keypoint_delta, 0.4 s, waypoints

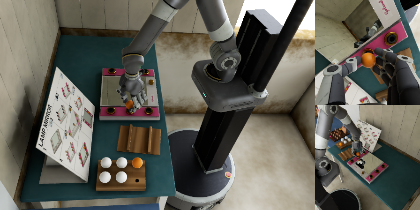R -25 989 917, 0 100 0, 83 0 -56, 39, tips 0 -29 175, 30 27 177, 0 33 178, -30 27 177. Base. Camera 1923, 8 73 68, 99 -11 0

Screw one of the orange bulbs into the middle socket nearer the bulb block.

R502501500547499510452499490t500513496i500494499m500487497r500494499 B500500500
